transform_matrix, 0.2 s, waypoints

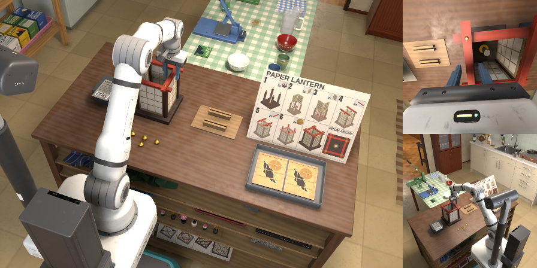R 660 24 208, 0 0 -100, 2 100 0, 40. Base. Camera -476 -407 1282, 63 16 -76, 31 -95 6
matrix: -1.000 0.021 -0.001 0.660 0.021 1.000 0.002 0.024 0.001 0.002 -1.000 0.208; gripper: 0.040
base: 0.000 0.000 0.000

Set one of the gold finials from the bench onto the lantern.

matrix: -1.000 0.021 0.000 0.658 0.021 1.000 0.003 0.024 0.000 0.003 -1.000 0.225
